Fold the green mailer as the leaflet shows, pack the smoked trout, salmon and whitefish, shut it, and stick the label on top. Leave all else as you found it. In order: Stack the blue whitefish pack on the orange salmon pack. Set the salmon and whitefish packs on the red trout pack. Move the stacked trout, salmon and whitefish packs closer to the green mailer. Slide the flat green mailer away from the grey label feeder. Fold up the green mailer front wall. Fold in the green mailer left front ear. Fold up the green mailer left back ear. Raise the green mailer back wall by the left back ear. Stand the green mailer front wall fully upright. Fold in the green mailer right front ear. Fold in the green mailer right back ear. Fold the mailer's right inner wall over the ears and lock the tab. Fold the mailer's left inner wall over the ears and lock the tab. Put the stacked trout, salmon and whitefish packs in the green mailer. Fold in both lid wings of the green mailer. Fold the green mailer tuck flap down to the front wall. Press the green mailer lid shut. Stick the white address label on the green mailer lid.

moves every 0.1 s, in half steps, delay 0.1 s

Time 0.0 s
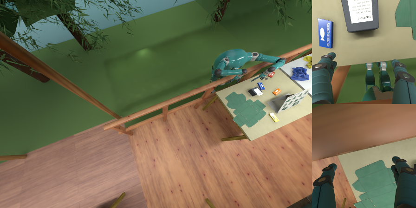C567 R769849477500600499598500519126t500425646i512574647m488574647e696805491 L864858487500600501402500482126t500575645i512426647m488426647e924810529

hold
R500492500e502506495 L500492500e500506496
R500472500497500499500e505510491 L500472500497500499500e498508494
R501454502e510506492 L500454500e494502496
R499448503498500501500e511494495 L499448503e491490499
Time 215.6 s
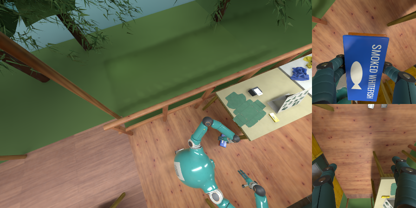C567 R705830175523597510461500592126t500425646i512574647m488574647e670774097 L671829269500600500593500462056t500541645i512467647m488467647e608755308

B514496502
B515495501
B515495501
B515495501
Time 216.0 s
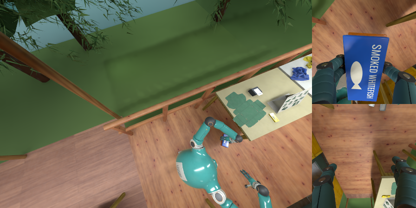C567 R711830175524597510461500592126t500425646i512574647m488574647e677774097 L676829269500600500593500463056t500541645i512467647m488467647e614755307

B515495502
B515495502
B515496502
B515496501
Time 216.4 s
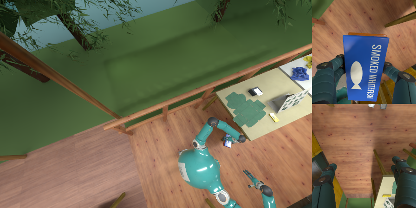C567 R719830176523597510460500592126t500425646i512574647m488574647e685774097 L684829269500600500593500463056t500541645i512467647m488467647e620755307

B516495501
B516495502
B516495502
B516495502
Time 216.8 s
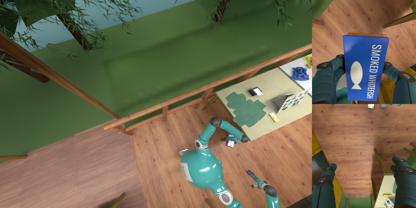C567 R725830176523597510460500592126t500425646i512574647m488574647e692774097 L690829268500600500593500464056t500541645i512467647m488467647e627755306

B516495501
B516495502
B516495502
B517494502
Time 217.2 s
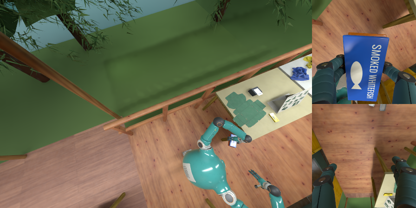C567 R734830176523597511459500591126t500425646i512574647m488574647e700774097 L697829268500600500593500464056t500541645i512467647m488467647e633755306

B517494501
B517495501
B517495502
B517495502
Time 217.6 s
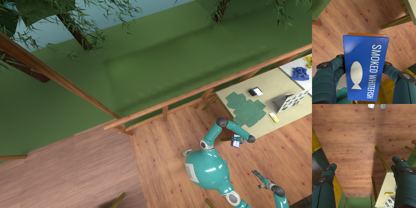C567 R740830176523597511459500591126t500425646i512574647m488574647e708774096 L704829268500600500593500465056t500541645i512467647m488467647e640755305

B517495502
B517495502
B517494502
B517494501
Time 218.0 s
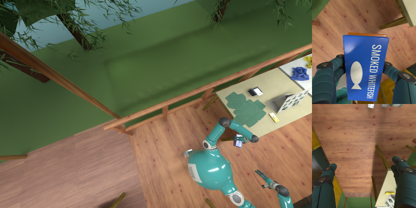C567 R749830176523597511459500591126t500425646i512574647m488574647e716774097 L712829268500600500594500465056t500541645i512467647m488467647e647755305

B517494501
B517495502
B517495502
B517495502
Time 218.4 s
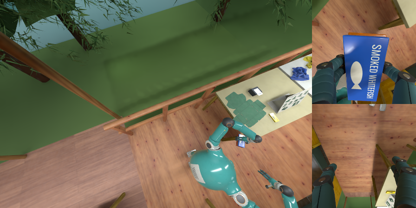C567 R757830176523597511458500591126t500425646i512574647m488574647e724774097 L719829268500600500594500466056t500541645i512467647m488467647e655755305

B517494502
B518494502
B518494502
B518495502
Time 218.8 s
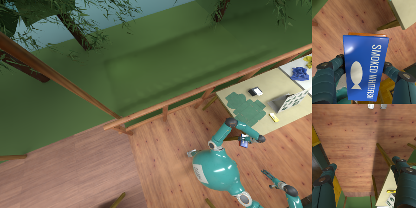C567 R764830176523597511458500591126t500425646i512574647m488574647e733774097 L726829268500600500594500466056t500541645i512467647m488467647e662755304

B517495502
B517495501
B517494501
B518494502
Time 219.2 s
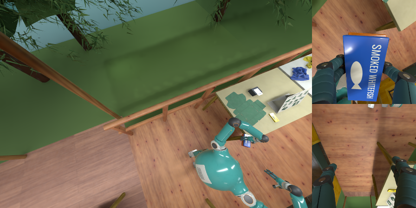C567 R772829177523597511457500590126t500425646i512574647m488574647e741774097 L733829268500600500594500466056t500541645i512467647m488467647e669755304

B518494502
B518495502
B517495502
B517495502
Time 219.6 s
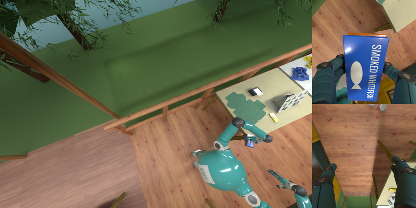C567 R781830177523597511457500590126t500425646i512574647m488574647e750774097 L742829269500600500594500467056t500541645i512467647m488467647e677755304

B517494502
B518494502
B518494502
B517495501
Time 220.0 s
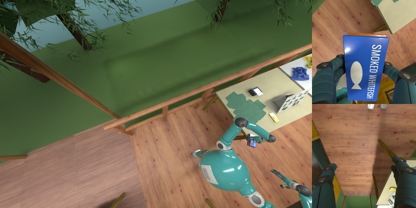C567 R788830177523597511456500590126t500425646i512574647m488574647e758774097 L748829269500600500595500468056t500541645i512467647m488467647e684755304

B517495501
B517495502
B517495502
B517494502
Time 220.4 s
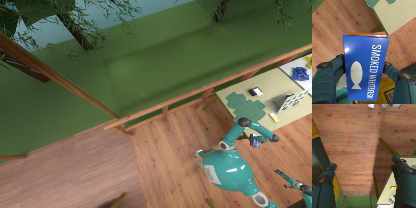C567 R796830178523597512456500590126t500425646i512574647m488574647e766774097 L756829269500600500595500468056t500541645i512467647m488467647e691755304

B517494502
B517495502
B517495502
B517495502
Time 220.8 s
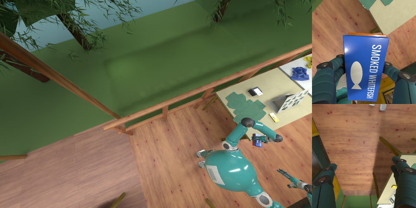C567 R804830178523597512455500589126t500425646i512574647m488574647e775774098 L763829269500600500595500469056t500541645i512467647m488467647e698755304

B517495501
B517495501
B517494502
B516494502
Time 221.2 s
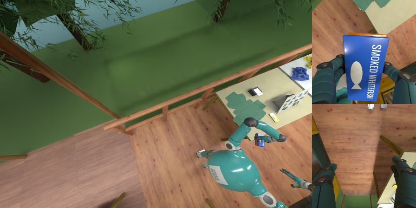C567 R811830179523597512455500589126t500425646i512574647m488574647e783774098 L770829270500600500595500469056t500541645i512467647m488467647e705755304

B516495502
B516495502
B516495502
B516495501
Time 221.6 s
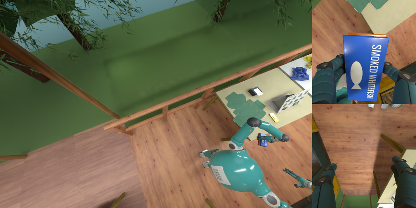C567 R819830179523597512454500589126t500425646i512574647m488574647e791774098 L777829270500600500595500470056t500541645i512467647m488467647e712755303

B516495501
B516495501
B516495502
B515495502
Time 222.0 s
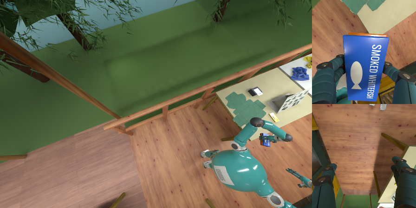C567 R827830180523597512454500589126t500425646i512574647m488574647e798774099 L785829270500600500595500470056t500541645i512467647m488467647e719755303

B515495502
B515495501
B515496501
B515496502
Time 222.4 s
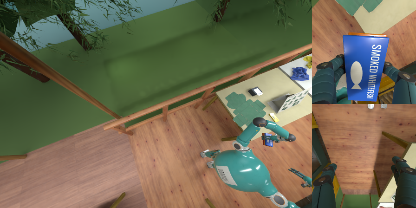C567 R834830180523597512453500589126t500425646i512574647m488574647e805774099 L791829270500600500596500470056t500541645i512467647m488467647e725755304

B515495502
B514495502
B514496501
B514496501
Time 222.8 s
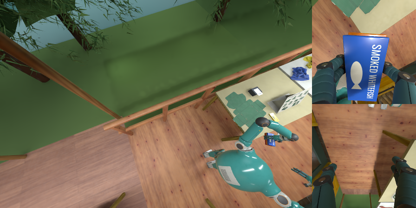C567 R839830181522597512453500588126t500425646i512574647m488574647e812774100 L797829271500600500596500471056t500541645i512467647m488467647e731755304

B514495501
B514495502
B514496502
B513496501
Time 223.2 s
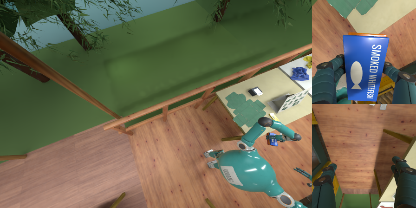C567 R846830181522597512453500588126t500425646i512574647m488574647e819774100 L803829271500600500596500471056t500541645i512467647m488467647e737755304

B513496501
B513496501
B513496501
B512496501
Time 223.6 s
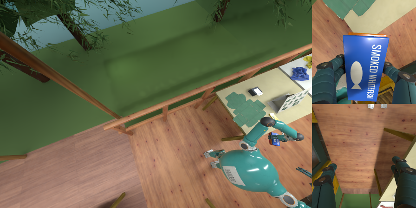C567 R852830182522597512452500588126t500425646i512574647m488574647e825774101 L809829272500600500596500472056t500541645i512467647m488467647e742755304

B512496502
B512496502
B512496501
B512497501
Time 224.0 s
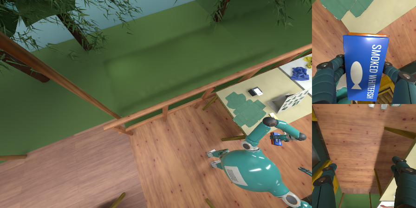C567 R857830182522597512452500588126t500425646i512574647m488574647e831774101 L813829272500600500596500472056t500541645i512467647m488467647e747755304

B511497501
B511496501
B511496501
B511497501
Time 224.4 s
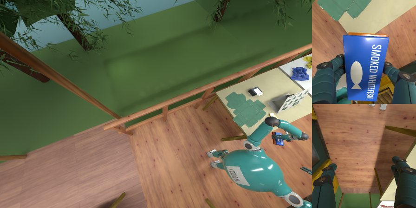C567 R862829183522597513452500588126t500425646i512574647m488574647e836774101 L818829272500600500596500472056t500541645i512467647m488467647e752755304

B510497501
B510497501
B510497501
B510497501
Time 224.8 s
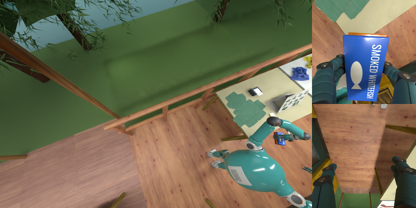C567 R867829184522597513451500587126t500425646i512574647m488574647e841774102 L822829273500600500596500473056t500541645i512467647m488467647e756755304

B509497501
B509497501
B509497501
B509497501
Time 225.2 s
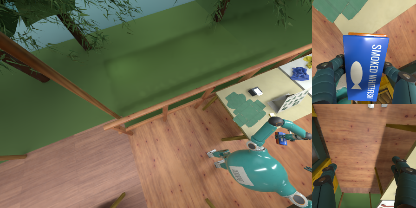C567 R871829184522597513451500587126t500425646i512574647m488574647e846774102 L826829273500600500596500473056t500541645i512467647m488467647e760755304

B508497501
B508498501
B508498501
B508498501
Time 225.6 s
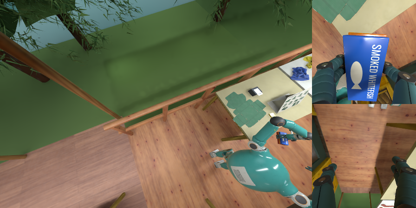C567 R875829185522597513451500587126t500425646i512574647m488574647e850774103 L830829273500600500596500473056t500541645i512467647m488467647e763755305

B507497501
B507497500
B506498500
B506498501
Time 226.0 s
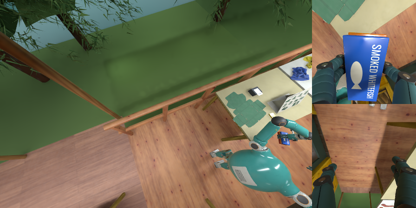C567 R878830184522597513451500587126t500425646i512574647m488574647e853774103 L833829273500600500596500473056t500541645i512467647m488467647e766755304

B506498501
B506498501
B506499500
B505499500
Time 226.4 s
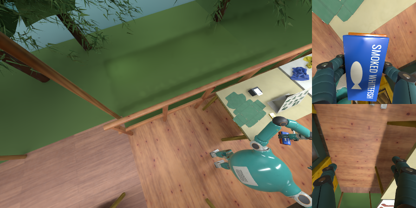C567 R881830185522597513451500587126t500425646i512574647m488574647e856774103 L836829274500600500596500474056t500541645i512467647m488467647e769755305

B505498501
B505498501
B504499500
B504499500
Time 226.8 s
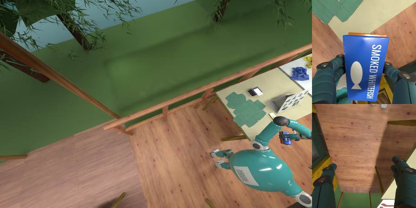C567 R883830185522597513451500587126t500425646i512574647m488574647e858774103 L837829274500600500596500474056t500541645i512467647m488467647e771755305

B504499501
B503499501
B503499500
B503499500
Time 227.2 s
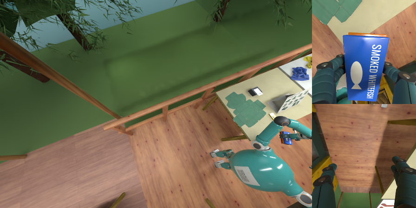C567 R884830186522597513450500587126t500425646i512574647m488574647e860774103 L839829274500600500597500474056t500541645i512467647m488467647e772755305

B503499500
hold
B502499500
hold
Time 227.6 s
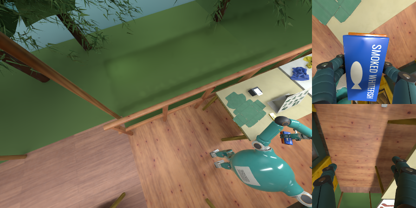C567 R885829186522597513450500587126t500425646i512574647m488574647e861774103 L840829274500600500597500474056t500541645i512467647m488467647e773755305

B501500500
hold
B501500500
hold
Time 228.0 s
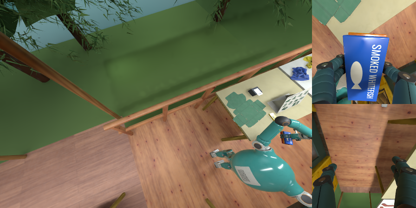C567 R886830186522597513450500587126t500425646i512574647m488574647e861774104 L840829274500600500597500474056t500541645i512467647m488467647e773755305

hold
B501499501
B503499501
B504499501
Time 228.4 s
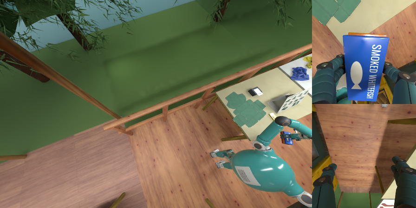C567 R886829186522597513450500587126t500425646i512574647m488574647e862774104 L840829274500600500597500474056t500541645i512467647m488467647e774755305

B505498501
B507498501
B508498501
B509497502
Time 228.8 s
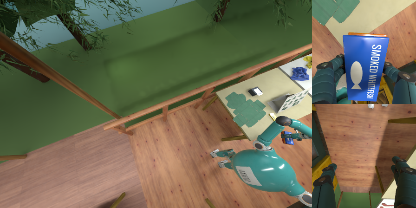C567 R890830186522597513450500587126t500425646i512574647m488574647e865774104 L844829275500600500597500474056t500541645i512467647m488467647e776755305

B509497502
B510497502
B510497502
B510497502
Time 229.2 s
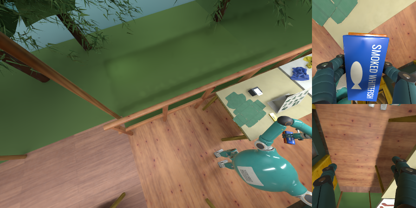C567 R894830187522597513449500586126t500425646i512574647m488574647e870774105 L848829275500600500597500475056t500541645i512467647m488467647e780755305

B509497502
B509497502
B509497502
B509498501
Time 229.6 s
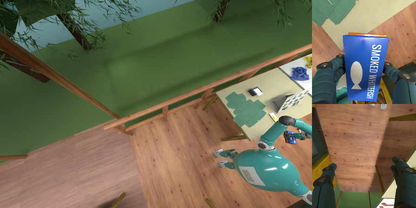C567 R898829188522597513449500586126t500425646i512574647m488574647e875774106 L851829276500600500597500475056t500541645i512467647m488467647e784755305

B507498501
B506498501
B505498501
B504499501
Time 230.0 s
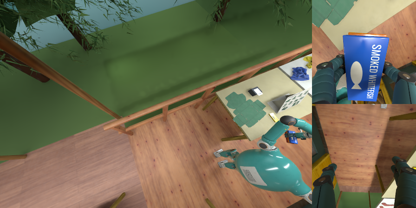C567 R901830189522597513449500586126t500425646i512574647m488574647e878774106 L854829276500600500597500476056t500541645i512467647m488467647e786755306

hold
hold
B501500500
B502499500
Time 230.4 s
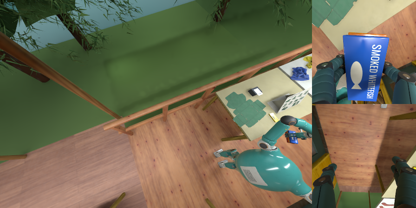C567 R901829189522597513449500586126t500425646i512574647m488574647e879774106 L854829277500600500597500476056t500541645i512467647m488467647e787755306

B504499501
B505498501
B507498501
B508498501
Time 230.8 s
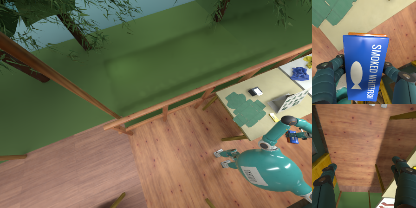C567 R904830189522597513448500586126t500425646i512574647m488574647e881774107 L856829277500600500597500476056t500541645i512467647m488467647e789755306

B508498502
B509497502
B510497502
B510497502
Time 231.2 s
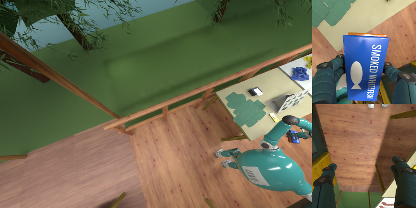C567 R908830190522597514448500585126t500425646i512574647m488574647e886774108 L860829278500600500597500477056t500541645i512467647m488467647e792755306

B510497502
B510497502
B509497502
B509497502
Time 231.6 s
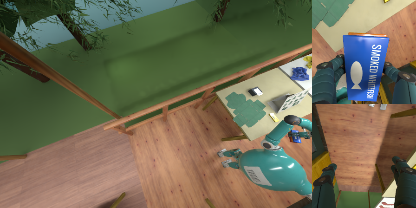C567 R913830192522597514447500585126t500425646i512574647m488574647e891774109 L864829278500600500597500477056t500541645i512467647m488467647e796755307

B508497501
B507498501
B506498501
B505499501
